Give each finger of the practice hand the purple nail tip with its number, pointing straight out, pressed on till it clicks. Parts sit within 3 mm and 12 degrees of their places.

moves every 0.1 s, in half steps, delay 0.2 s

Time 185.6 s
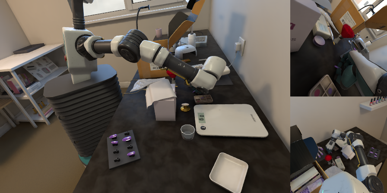C533 R549611420513598517467488594000t518538603i519557609m507545565r490542558l478541553e483538406

R494498503
hold
R496500502
R496498500
hold
hold
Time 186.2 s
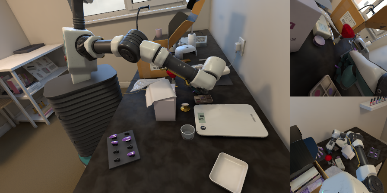C533 R549611420513598517467488594000t518538603i519557609m507545565r490542558l478541553e483538406

Rt500501500i500498499
R496496500t499500500i500499500
Rt500498500i500502500
Rt500495502i500504500
Rt500492501i499510499m500499502r500500502l500500502
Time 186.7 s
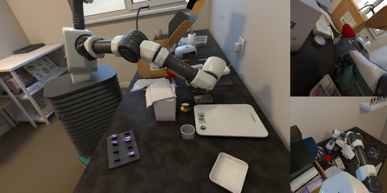C533 R549611420513598517467488594000t518537603i519557610m507545565r490542558l478541553e483538406

Rt500491504i499510499m500499505r500499504l500499504
Rt500496501m500500506
Ri499501499m500500506r500500504l500500503
Rt499499501i499498500m500500505r500500503l500500502
R496494498i500498500
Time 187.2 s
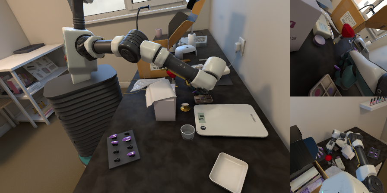C533 R549611420513598517467488594012t518529606i518568608m507544569r490541561l478540556e483538406

Rr500500502l501500501
R496494498i500499500l501500501
R496492500r500500502
Rr500499501
R496492502l500499501
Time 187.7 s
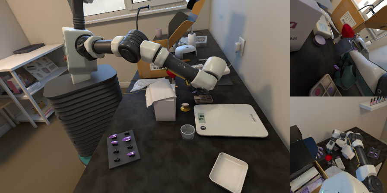C533 R549611419513598517467488594011t517528607i517566608m507544574r490541565l479540558e483538406

hold
hold
R494494501
hold
hold
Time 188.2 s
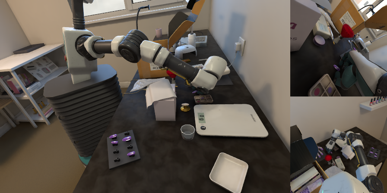C533 R549610419513598517467488594011t517528607i517566608m507544574r490540566l479539559e483538406

hold
R492496501495508492500t500502499i500498499
R490498501491516487500t501504498i501496498m500500498r500500498l500501498
R490496503490518483500t500501499i500499499m499500500r499500500l501500500
R492496503492516485500t500503499i500497499m500500499r500500499l500500499
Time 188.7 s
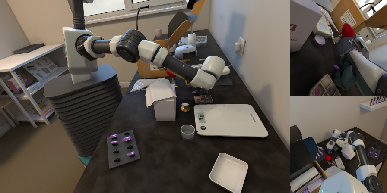C533 R549611419518598513472492596009t517530606i518564607m507544573r490540565l478539559e478536401

R494496505495510489500t500499501i500501501m500500502r500500501l500500501
R494496505497506494500t500501500i500499500m500500501
Rt500499501i500501501r500500501
Rt500502500i500498500m500500499
Rt500500501i500500501m500500501
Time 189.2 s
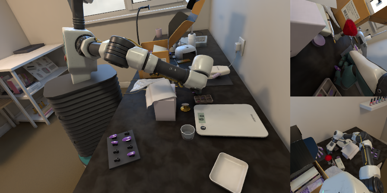C533 R549611419526596507479498598007t517531606i518563607m506543574r490540566l478539559e470539394

Rm500500501
Rt500499500m500500501
hold
hold
hold
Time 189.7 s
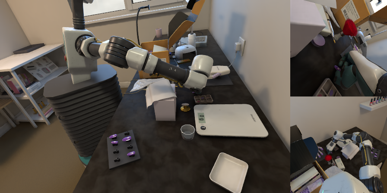C533 R549611419526596507479498598007t517531606i518563608m506543574r490540566l478539559e470539394

hold
hold
hold
hold
hold
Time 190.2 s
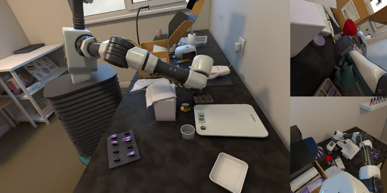C533 R549611419526596507479498598007t517531606i518563608m506543574r490540566l478539559e470539394

R496494500500498500500t500505500i500495500
hold
R496494500502498500500i501494500
R494494501i501494500
Rt500498499i500498498
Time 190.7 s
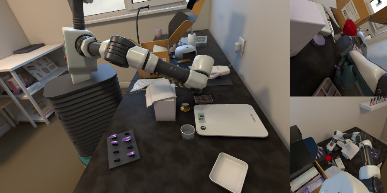C533 R549611419526596508478498598002t517535606i518559608m506543574r490540566l478539559e471538394

Rt501501498i501497497m500500497r500500498l501500499
Rr500500497l501500497
Rt501504499i501497499m500500497
Rm500500497r500500497
Rt500505498i500495498m500500497r500500497l500500498
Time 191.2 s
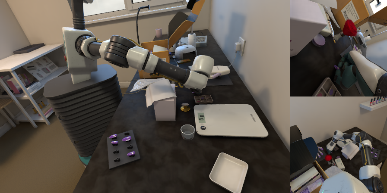C533 R549611419526596508478497598001t518534606i519557608m506543572r490540563l479539557e471538394

Rm500500497l500500498
R494494501t500505498i501494498m500500497r500500497l500501498
R494492501t500505498i501494497m500500497l500501498
Rt500506497i501493496m500500497r500501498l500501498
Rt500507497i501492496m500500497r500501498l500501498
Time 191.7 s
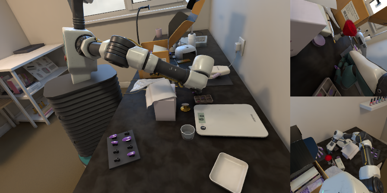C533 R549610419526596508478497597000t518535606i519557609m507543567r490540559l479540554e471538394

R496494502
hold
Rm500501499r499501499l500501499
hold
hold
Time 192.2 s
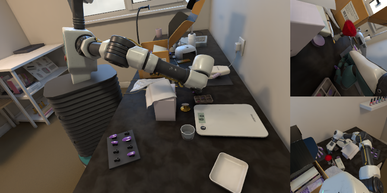C533 R549610419526596509478497597000t518535606i518557609m507543564r490541558l478541552e471538394

R494496501504498500500t500505498i501493496m500501499r500501499
R494498501508496501500
R496498500508498501500i501494496r500501499
R496496500504500500500t500504498
hold
Rt500504499
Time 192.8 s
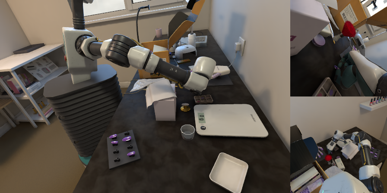C533 R549610419525596513477493597001t518535606i518557609m507545563r490543556l478542551e472538395

Ri501495497m500500501
Rt500502499i501497498
Rt500500499i500500501m500500499
Rt500498500i500502500m500500499
Rt500495501i499505500
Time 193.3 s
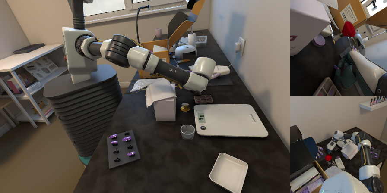C533 R549610419526596513477493597002t518535606i519557609m507545563r490543556l478542551e472538395

Rt500495501
Rt500499500i499505499m500499505r500498503l500500502
Ri500502499m500498507r500498506l501498505
Rm500499508r500498506l500498503
Rm500500506r500500503l501498505
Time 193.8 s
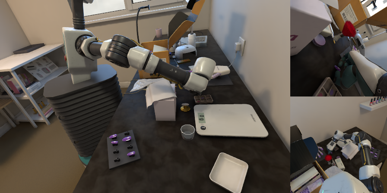C533 R549611419526596513477493597007t518531606i518563608m507544566r490541559l478542553e472538395

Rm500500505r500500502l500500503
Rm500500502r500500502l500500502
Rm500500502r500500502l500500502
Rr500500502
Rr500500502
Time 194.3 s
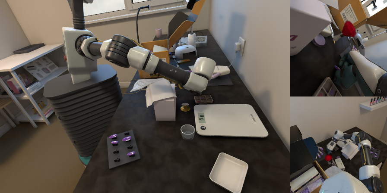C533 R549611419526596513477493597007t518532606i518563608m507543574r490540564l478540559e472538395

Rr500500502l501499501
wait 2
R492490501496502500500
R490484503492506501500
R490484515
R488488523
R492496519
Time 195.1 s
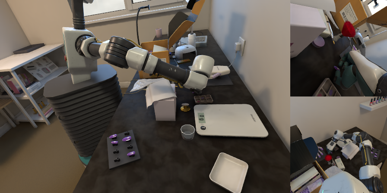C533 R548609419526596509479496598007t518532606i518563608m507543574r490540566l479539560e470539394

R495498509
R496500500
R496500498
R496498498
R496496498
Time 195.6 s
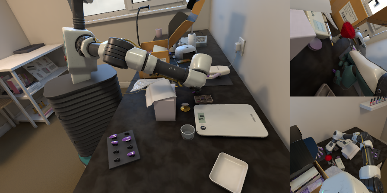C533 R548610422525596509479496598007t518532606i518563608m507543574r490540566l479539560e469539393

R496496498t500499501
R496496498
hold
hold
R494496501
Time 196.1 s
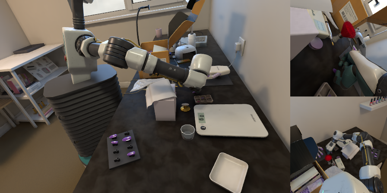C533 R548610421526596509479496598006t518532606i518563608m507543574r490540566l479539560e470539393

hold
Rt500499502
hold
hold
R494496503
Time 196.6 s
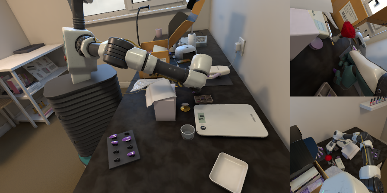C533 R548610421526596509479496598006t517532606i518563608m507543574r490540566l479539560e470539393

R494494503
R494492503
R494492501
R494490501t500499500
R497492492t500500499
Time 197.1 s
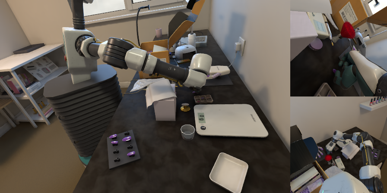C533 R548609421525596509479496598007t517531608i518563608m507543574r490540566l479539560e469539393

R500494484
R502500484
R501504492
R498504500
R496502502
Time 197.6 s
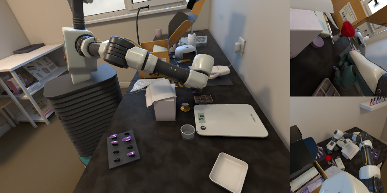C533 R549609419525596509479496598007t518531607i518563608m507543574r490540566l479539560e470539394

hold
hold
hold
hold
hold
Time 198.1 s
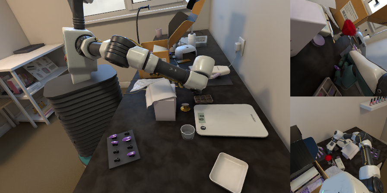C533 R549611419525596509479496598007t518531607i518563608m507543574r490540566l479539560e471538395

hold
hold
hold
hold
hold
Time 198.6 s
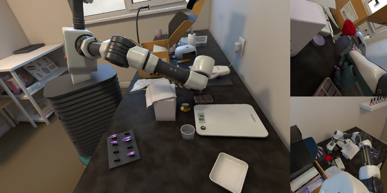C533 R549610419525596509479496598007t518531607i518563608m507543574r490540566l479539560e471538395

hold
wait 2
Rt500501500i500499500
R496496500500500498500t500505500i501495500
hold
R494496501500500498500i501495500
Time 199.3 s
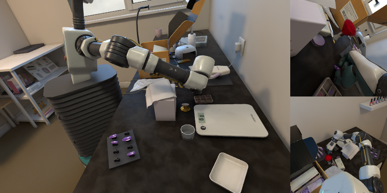C533 R549610419526596509479496598006t518532607i518562608m507543574r490540566l479539560e471538395

Ri500497500
Rt500499499i500498499
Rt500501498i500496497m500500497r500500497l500500497
hold
Rt501503498i501495498m500500497r500500497l501500497
